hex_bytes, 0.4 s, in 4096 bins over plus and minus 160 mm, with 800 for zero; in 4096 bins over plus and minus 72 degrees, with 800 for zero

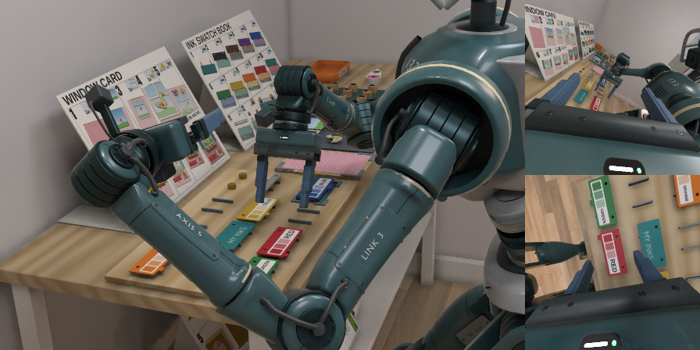R 10 556 1264, -16 90 -40, -93 0 37, 72. L -131 340 1027, 31 7 95, 90 -33 -27, 110. Base. Camera 652, -2 37 93, 100 5 0

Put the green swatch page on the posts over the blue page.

BF97C79FB800800800580800800800800800800000800800800
